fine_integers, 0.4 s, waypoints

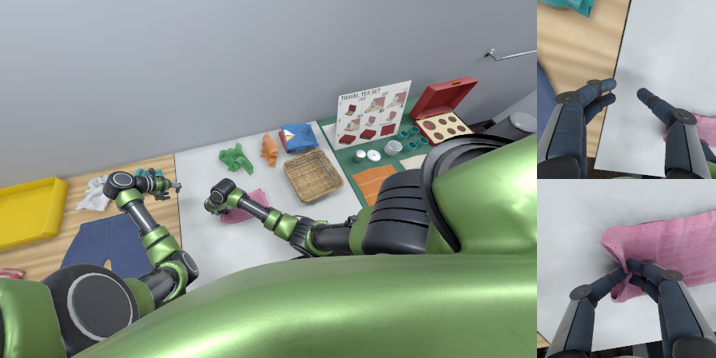R 387 124 817, 0 -10 -100, 1 -100 10, 0, tips 0 -6 144, 12 7 146, -12 8 145. L 504 324 907, 14 0 -99, 18 -98 3, 28, tips 0 23 146, 12 -22 146, -12 -22 146. Base. Camera 93 -15 1682, 42 -12 -90, -27 -96 0
38742,12430,81690,30463,180,23,0,0,-644,14395,1151,725,14561,-1152,757,14500,50430,32421,90701,31080,2897,2120,2821,0,2336,14551,1151,-2196,14618,-1151,-2194,14636,0,0,0

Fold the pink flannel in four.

38845,11109,84012,30829,172,26,0,0,1824,12904,1151,-1250,13539,-1152,-1146,13580,50413,32418,90695,31080,2897,2120,2806,0,2329,14555,1151,-2185,14623,-1151,-2181,14639,-5,13,4
